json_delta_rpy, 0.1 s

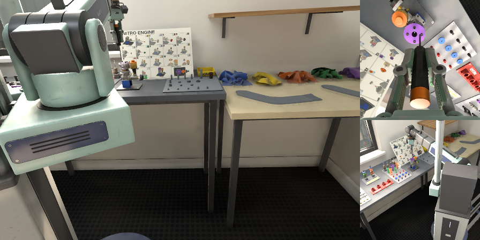R 275 519 1090, 0 0 -100, -94 -34 0, 17. Base. Camera 68 -543 1161, 39 81 -44, 89 -45 -5

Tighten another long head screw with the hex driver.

{"arm": {"position": {"x": 2.4, "y": -1.5, "z": -0.4}, "rotation": {"roll": 0.0, "pitch": 0.0, "yaw": 12.3}, "grip": 0.00}}
